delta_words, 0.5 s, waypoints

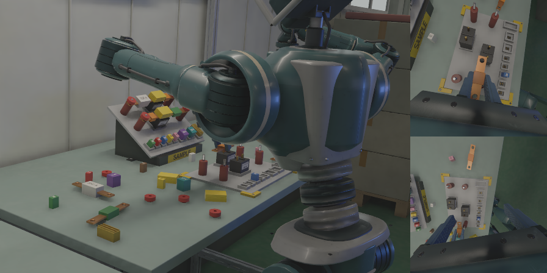R 253 219 1532, 0 100 1, 96 0 -27, 110. L 77 370 1418, 26 87 42, 85 0 -53, 24. Base. Camera 480, 2 24 97, 100 -7 0

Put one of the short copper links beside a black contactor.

R right 0 tipaway 0 L right 28 down 20 away 12 cw 1 close 24 B500500500
